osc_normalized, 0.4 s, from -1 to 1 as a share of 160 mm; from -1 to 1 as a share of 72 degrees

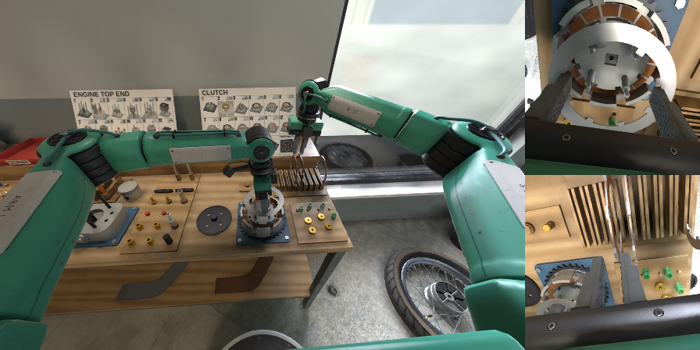R 693 -180 185, 0 9 -100, -2 -100 -9, 17. L 525 -37 112, 1 -7 -100, 100 -1 1, 84. Base. Camera 141 -7 548, 75 -5 -65, -7 -100 0

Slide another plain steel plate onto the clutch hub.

[0.076, 0.015, -0.039, -0.054, 0.001, 0.000, 0.69, -0.018, 0.043, -0.254, 0.037, 0.005, 0.001, -0.74, 0.000, 0.000, 0.000]
